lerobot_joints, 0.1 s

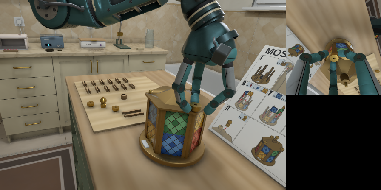R joints 59 34 78 -16 -74 -157, 336 -476 159, 0 0 -100, -13 99 0, 31, tips 0 -24 152, 21 12 153, -21 12 153. Torso joints 812. Base. Camera -7 -637 324, 68 63 -39, 70 -71 7
{"j1.pos": 58.6, "j2.pos": 33.6, "j3.pos": 77.6, "j4.pos": -15.9, "j5.pos": -74.3, "j6.pos": -156.9, "grip.pos": 21, "thumb_x.pos": 0.0, "thumb_y.pos": -23.7, "thumb_z.pos": 152.4, "index_x.pos": 20.5, "index_y.pos": 11.9, "index_z.pos": 152.6, "middle_x.pos": -20.6, "middle_y.pos": 11.9, "middle_z.pos": 152.9, "t1.pos": 812.1, "forward.pos": 0.0, "left.pos": 0.0, "turn_left.pos": 0.0}

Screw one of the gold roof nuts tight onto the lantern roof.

{"j1.pos": 58.6, "j2.pos": 33.4, "j3.pos": 78.2, "j4.pos": -15.8, "j5.pos": -74.6, "j6.pos": -157.0, "grip.pos": 20, "thumb_x.pos": 0.0, "thumb_y.pos": -23.9, "thumb_z.pos": 152.5, "index_x.pos": 20.7, "index_y.pos": 11.4, "index_z.pos": 152.6, "middle_x.pos": -20.5, "middle_y.pos": 11.8, "middle_z.pos": 152.9, "t1.pos": 812.1, "forward.pos": 0.2, "left.pos": 0.0, "turn_left.pos": 0.0}
